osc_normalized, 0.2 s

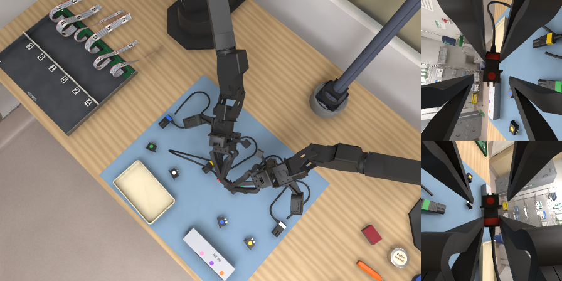R 395 -67 977, 75 53 -39, 47 -1 88, 19. L 392 -23 979, 80 -43 -43, -48 0 -88, 50. Camera 521 10 1817, -20 -18 -96, -69 73 0

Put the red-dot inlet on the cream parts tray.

[-0.003, -0.003, -0.011, -0.008, 0.012, 0.005, 0.73, -0.068, 0.088, 0.025, 0.007, 0.004, 0.003, -0.52]
